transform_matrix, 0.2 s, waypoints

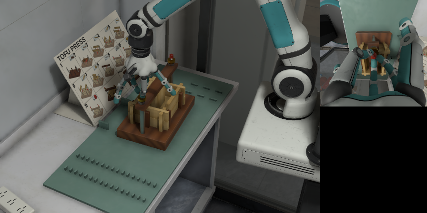R 533 10 997, 0 0 -100, 54 -84 0, 14, tips 0 -14 147, 89 -29 145, 9 12 147, -9 13 146, -100 -33 140. Base. Camera 10 1234 1960, 28 -74 -61, -94 -35 0
matrix: 0.839 0.545 0.004 0.533 0.545 -0.839 -0.002 0.010 0.002 0.004 -1.000 0.997; gripper: 0.014; thumb: 0.000 -0.014 0.147; index: 0.089 -0.029 0.145; middle: 0.009 0.012 0.147; ring: -0.009 0.013 0.146; little: -0.100 -0.033 0.140
base: 0.000 0.000 0.000

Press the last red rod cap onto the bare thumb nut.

matrix: 0.839 0.545 0.004 0.531 0.545 -0.839 -0.002 0.009 0.002 0.004 -1.000 1.015; gripper: 0.024; thumb: 0.000 -0.021 0.147; index: 0.097 -0.031 0.141; middle: 0.013 0.018 0.146; ring: -0.014 0.018 0.146; little: -0.104 -0.034 0.137
